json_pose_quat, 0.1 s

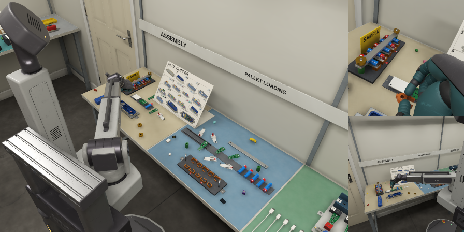R 632 489 958, 6 38 -92, 99 -15 0, 0, tips 17 35 104, 19 58 104, 6 34 81, -8 30 74, -18 31 66. Base. Camera -443 -713 2065, 62 45 -65, 59 -81 -1
{"arm": {"position": [0.632, 0.489, 0.958], "rotation": [0.127, -0.746, -0.638, -0.147], "gripper": 0.000, "thumb": [0.017, 0.035, 0.104], "index": [0.019, 0.058, 0.104], "middle": [0.006, 0.034, 0.081], "ring": [-0.008, 0.030, 0.074], "little": [-0.018, 0.031, 0.066]}, "base": [0.000, 0.000, 0.000]}

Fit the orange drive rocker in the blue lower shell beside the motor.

{"arm": {"position": [0.624, 0.523, 0.912], "rotation": [0.130, -0.743, -0.640, -0.147], "thumb": [0.017, 0.036, 0.104], "index": [0.020, 0.056, 0.103], "ring": [-0.009, 0.030, 0.073], "little": [-0.017, 0.032, 0.066]}}
